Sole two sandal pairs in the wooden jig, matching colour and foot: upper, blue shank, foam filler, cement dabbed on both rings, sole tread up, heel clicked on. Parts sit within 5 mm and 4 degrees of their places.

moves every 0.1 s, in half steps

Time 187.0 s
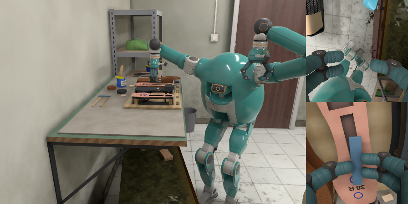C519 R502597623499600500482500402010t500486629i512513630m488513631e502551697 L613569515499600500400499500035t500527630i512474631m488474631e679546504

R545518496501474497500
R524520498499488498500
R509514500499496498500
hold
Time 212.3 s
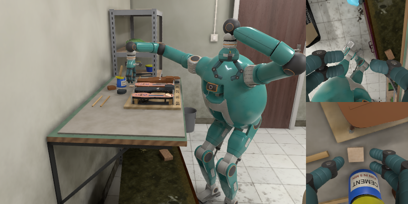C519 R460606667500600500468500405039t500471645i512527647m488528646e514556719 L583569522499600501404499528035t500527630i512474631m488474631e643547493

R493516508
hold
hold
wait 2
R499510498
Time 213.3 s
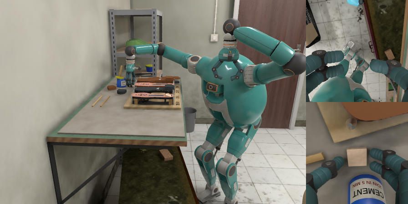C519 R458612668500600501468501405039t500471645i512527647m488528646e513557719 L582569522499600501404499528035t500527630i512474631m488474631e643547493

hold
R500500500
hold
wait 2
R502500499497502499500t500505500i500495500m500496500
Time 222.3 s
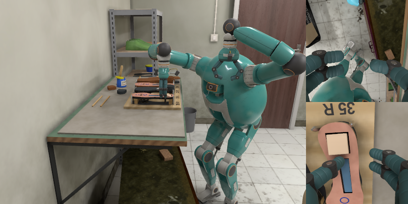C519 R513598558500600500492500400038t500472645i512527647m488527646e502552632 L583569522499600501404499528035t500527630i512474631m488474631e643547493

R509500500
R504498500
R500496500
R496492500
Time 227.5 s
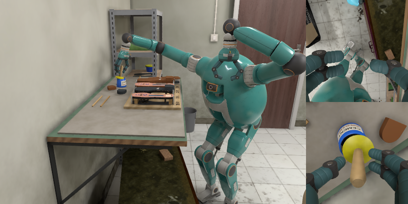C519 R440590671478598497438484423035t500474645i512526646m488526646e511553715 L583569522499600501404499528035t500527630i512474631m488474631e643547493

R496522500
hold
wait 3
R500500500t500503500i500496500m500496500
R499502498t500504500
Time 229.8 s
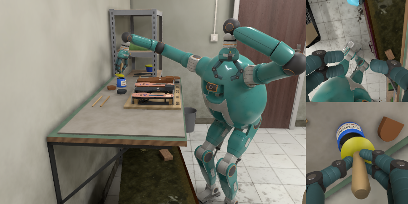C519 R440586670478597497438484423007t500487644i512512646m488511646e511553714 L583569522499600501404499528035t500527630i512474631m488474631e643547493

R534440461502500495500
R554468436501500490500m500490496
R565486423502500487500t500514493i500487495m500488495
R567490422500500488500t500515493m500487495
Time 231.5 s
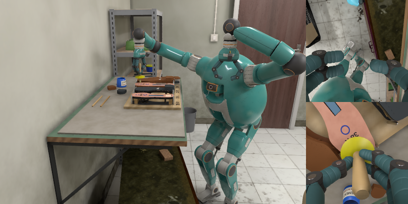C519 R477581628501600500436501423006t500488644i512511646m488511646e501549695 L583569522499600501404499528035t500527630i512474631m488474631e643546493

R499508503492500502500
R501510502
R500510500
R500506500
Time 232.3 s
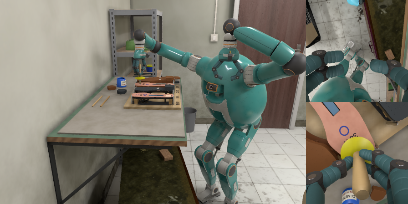C519 R477583629500600497436497423006t500488644i512511646m488511646e502550697 L583569522499600501404499528035t500527630i512474631m488474631e643547493

R500488500
R508486498
R521490497
R538496495
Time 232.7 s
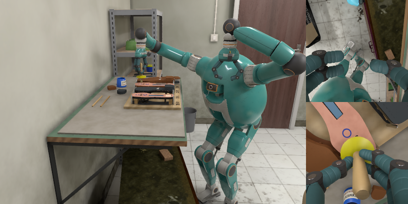C519 R480581628499600497436497423006t500488644i512511646m488511646e502549697 L583569522499600501404499528035t500527630i512474631m488474631e643547493

R552498495
R545502494
R528506496499500498500
R513512500
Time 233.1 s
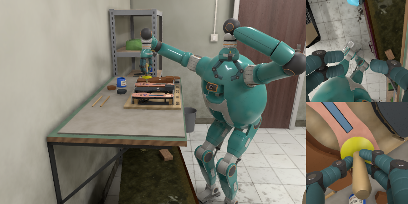C519 R488582627500600496436497423006t500488644i512511646m488511646e503549699 L583569522499600501404499528035t500527630i512474631m488474631e643546493

R504516500
R500512500
R500502500
R500496500
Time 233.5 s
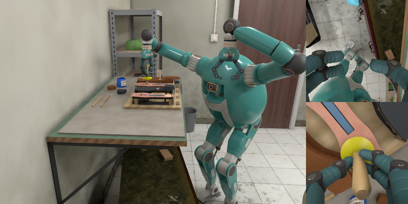C519 R489583628500600496436497423006t500488644i512511646m488511646e503549699 L583569522499600501404499528035t500527630i512474631m488474631e643546493

R499490498
R499486489
R498486476e494488476
R497490454
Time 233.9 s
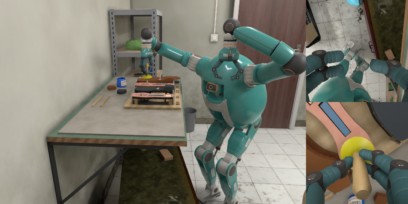C519 R488580624500600496436497423006t500488644i512511646m488511646e502548696 L583569522499600501404499528035t500527630i512474631m488474631e643547493

R498492430
R498494408
R495494395
R497496390
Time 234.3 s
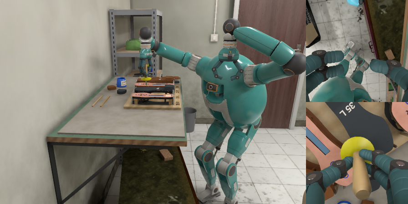C519 R488579603501600497436498423006t500488644i512511646m488511646e497546678 L583569522499600500404499528035t500527630i512474631m488474631e643546493

R497498390t500517492m500485493e495490395
R497502390e503490393
R497502394e510494397
R497506406e514498408
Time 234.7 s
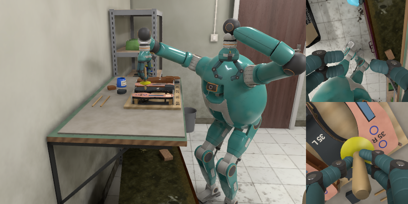C519 R487580580501600497436498423006t500488644i512511646m488511646e497545655 L583569522499600500404499528035t500527630i512474631m488474631e643547493

R497506420
R499508444
R499508469
R500504487
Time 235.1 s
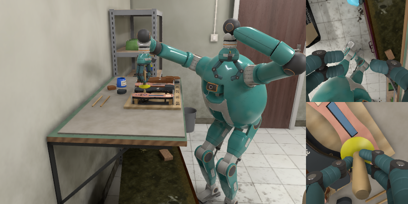C519 R487581569501600497436498423006t500488644i512511646m488511646e500545642 L583569522499600501404499528035t500527630i512474631m488474631e643546493

hold
R500500500
hold
R500502500
R501510502
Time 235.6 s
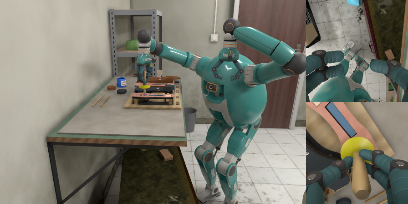C519 R487582569500600496436497423006t500488644i512511646m488511646e500545642 L583569522499600501404499528035t500527630i512474631m488474631e643546493

R503518501499500503500
R503512501
hold
R498496501
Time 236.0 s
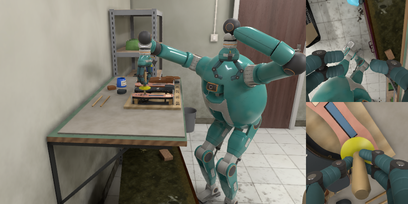C519 R488583569499600496436496423006t500487644i512511646m488511646e500546643 L583569522499600501404499528035t500527630i512474631m488474631e643546493

R497490499
R491486500
R481488503
R466494505
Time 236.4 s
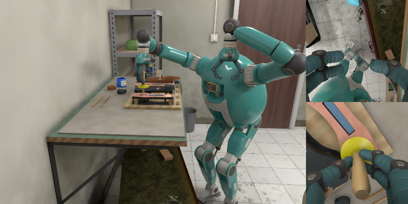C519 R484581570499600496436496423006t500487644i512511646m488510646e500545642 L583569522499600501404499528035t500527630i512474631m488474631e643546493

R455500504
R459504504
R472506504
R488510502
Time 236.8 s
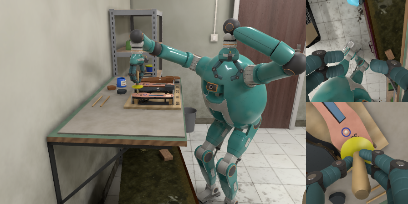C519 R477582570499600496436497423006t500487644i512511646m488511646e500546640 L583569522499600501404499528035t500527630i512474631m488474631e643546493

R497514499
R500512500
R500504500
R500496500
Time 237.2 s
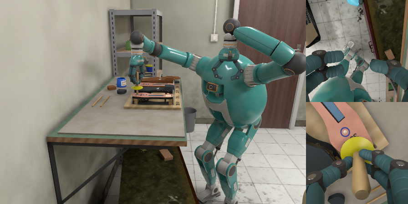C519 R477583570499600496436496423006t500487644i512511646m488511646e500547641 L583569522499600501404499528035t500527630i512474631m488474631e643546493

R500490500
R500490500
hold
hold
hold
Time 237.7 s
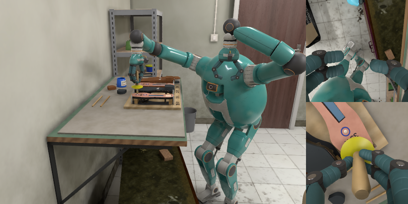C519 R477582570499600496436497423006t500487644i512511646m488511646e500547640 L583569522499600501404499528035t500527630i512474631m488474631e643546493

R498488505
R494478515
R484476543e495482532
R475480571
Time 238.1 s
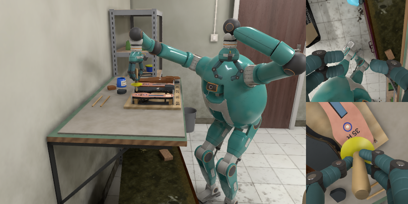C519 R475579574499600496436497423006t500487644i512511646m488510646e500545644 L583569522499600501404499528035t500527630i512474631m488474631e643546493

R467484591
R465490599
R465498603501500497500
R463502604
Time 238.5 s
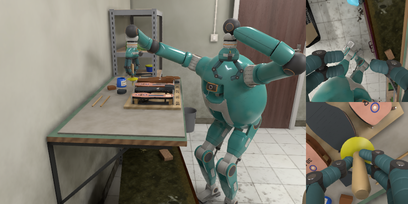C519 R468576595499600496436497423006t500487644i512511646m488510646e497545662 L583569522499600501404499528035t500527630i512474631m488474631e643547493

R462502602e501502581
R462502602
R465502603
R463504604
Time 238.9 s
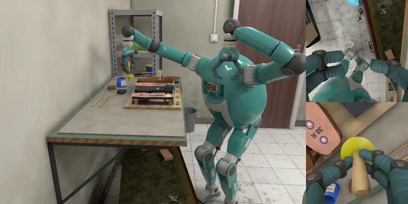C519 R460577618500600496436497423006t500487644i512511646m488510646e497547679 L583569522499600501404499528035t500527630i512474631m488474631e643547493

R462504602
R462504602
R464502601
R465504603e518500550
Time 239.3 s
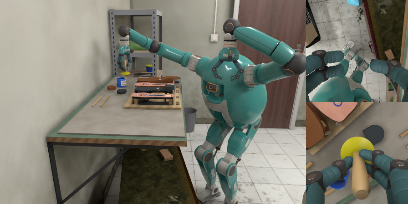C519 R451578641500600496436497423006t500487644i512511646m488510646e500549692 L583569522499600501404499528035t500527630i512474631m488474631e643547493

R463504604
R462504602
R463510600
R468520592t500515493i500486494m500489495
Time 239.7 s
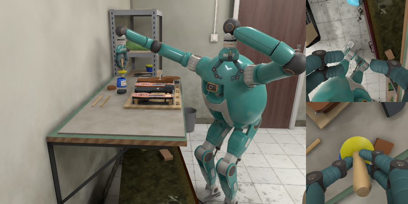C519 R443579663500600496436497423006t500488644i512511646m488510645e503550700 L583569522499600501404499528035t500527630i512474631m488474631e643547493

R480548559t500511496i500489496m500492497
R492570523
R497562504t500512495i500489495
R500538500t500514494i500487495m500490496
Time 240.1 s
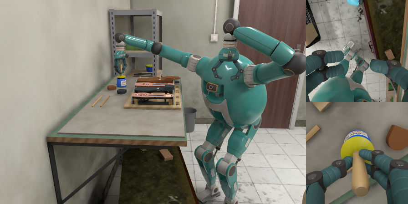C519 R440591671500600496436497423006t500487645i512511646m488510645e505554706 L583569522499600501404499528035t500527630i512474631m488474631e643547493

R501516497t500513495i500488495m500491497
Rt500512495i500489495m500492497
R500504500t500514494i500488495m500490496
Rt500516493i500486494m500489495
Rt500513494i500489495m500491496
Rt500504498i500496498m500497499
R500502500t500499500i500501500m500501500
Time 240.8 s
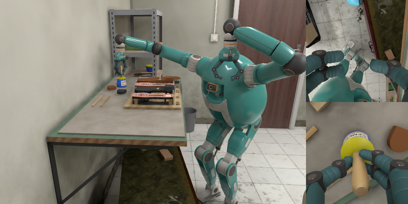C519 R441593671500600496436497423008t500486645i512512646m488510646e505554707 L583569522499600501404499528035t500527630i512474631m488474631e643547493

Rt500498500i500502500m500502500
Rt500497500i500503500m500504500
Rt500496500i500504500m500505500
R500498500t500488500i500515500m500516501
R500484500t500480501i500525500m500527501
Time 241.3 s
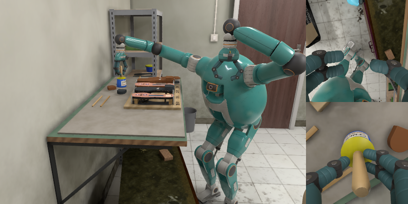C519 R441592671500600496436497423026t500477645i512521646m488521646e505554707 L583569522499600501404499528035t500527630i512474631m488474631e643547493

R500466500t500481500i500522500
R500442500t500487500i500513500m500513500
R499424498e493474470
R500422500i500501500e493468467
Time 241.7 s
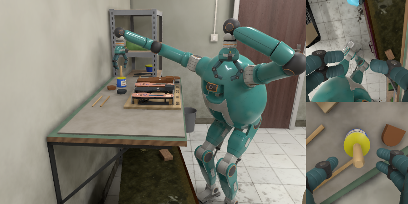C519 R440579671500600496436497423060t500461645i512538646m488538646e504551702 L583569522499600501404499528035t500527630i512474631m488474631e643547493

R502432499e494468469
R500460500e497478479
hold
hold
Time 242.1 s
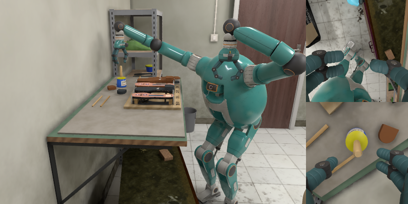C519 R441572671500600496436497423060t500461645i512538646m488538646e503546698 L583569522499600501404499528035t500527630i512474631m488474631e643547493

R500500500
Rt500496500i500504500m500504500
R505500502500506500500t500495500i500505500m500505500
R513500507500512500500
R522496511500520500500
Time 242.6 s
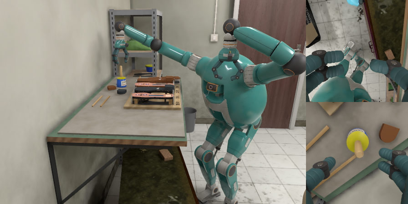C519 R442572671500600496433497426068t500457645i512542646m488542646e504547700 L583569522499600501404499528035t500527630i512474631m488474631e643547493

R531492515499528498500e521496534
R536494517499534498500e524496539
R537498518500536500500e525500541
R537510518500536500500
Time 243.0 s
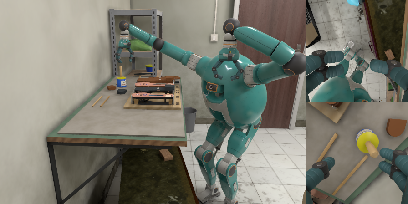C519 R449570675499600497417497444069t500456645i512543646m488543646e509546708 L583569522499600501404499528035t500527630i512474631m488474631e643546493

R536522517499534498500
R536534517499534498500
R535542515500532500500
R534546516500530500500
